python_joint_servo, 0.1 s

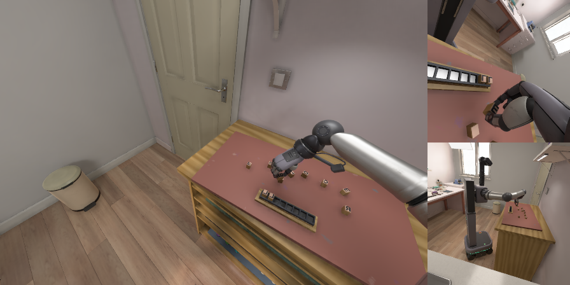R joints 116 68 70 95 -53 -79 -79, 467 -238 943, 15 -10 -98, -15 98 -13, 9, tips 13 24 105, 13 54 105, 5 37 63, -8 34 55. Torso joints 691. Base. Head 0 40. Camera 136 -2 1374, 76 0 -64, 0 -100 0
arm.servo_j([2.019, 1.193, 1.218, 1.654, -0.934, -1.372, -1.375])
arm.gripper.move(0.009)
arm.move_thumb(0.013, 0.024, 0.105)
arm.move_index(0.013, 0.054, 0.105)
arm.move_middle(0.005, 0.037, 0.063)
arm.move_ring(-0.008, 0.034, 0.055)
torso.move(0.691)
base.move(0.000, 0.000, 0.000)
head.move(0.000, 0.699)

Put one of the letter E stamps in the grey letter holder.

arm.servo_j([1.981, 1.213, 1.280, 1.755, -0.910, -1.552, -1.715])
arm.gripper.move(0.006)
arm.move_thumb(0.013, 0.026, 0.105)
arm.move_index(0.012, 0.052, 0.105)
arm.move_ring(-0.008, 0.034, 0.056)
head.move(0.001, 0.700)
